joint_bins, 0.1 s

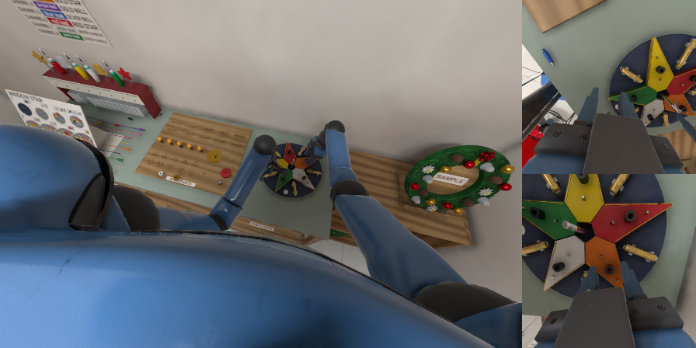R joints -8 39 45 15 -85 -97, 630 -81 61, -6 25 -97, 97 24 0, 42. L joints -18 6 109 0 -113 76, 445 99 127, 2 -1 -100, 85 -53 2, 38. Torso joints 745. Base. Camera 92 17 851, 44 12 -89, 27 -96 0

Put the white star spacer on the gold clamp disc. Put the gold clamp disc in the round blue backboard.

127 125 144 126 116 134 118 131 125 132 128 128 111 102 128 128 128 128
